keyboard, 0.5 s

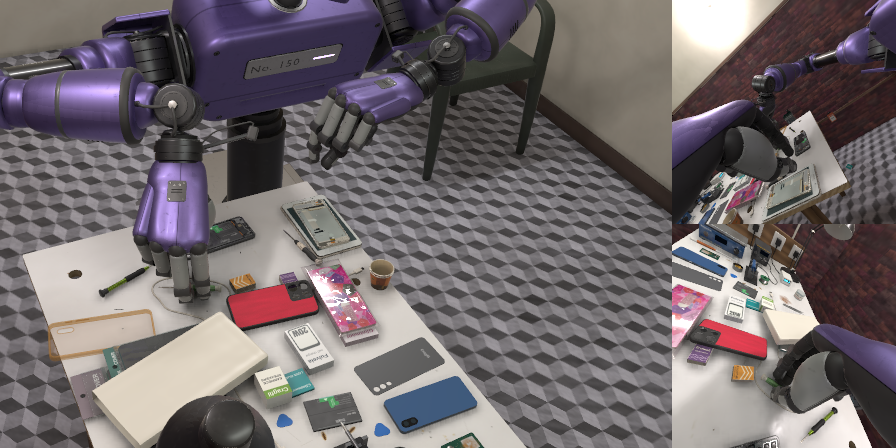R -178 1099 1126, 5 100 0, 2 0 -100, 18, tips 26 60 218, 42 104 220, 11 104 219, -17 75 98, -39 73 89. L 61 1002 1434, -42 87 -27, 73 50 48, 0, tips 29 -68 219, 37 -101 220, 11 -78 116, -17 -73 103, -38 -71 93. Camera 1126, 5 64 77, 100 -8 0

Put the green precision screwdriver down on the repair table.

R> r14 z2 middle 0 1 0 ring 1 0 0 little -2 1 -1
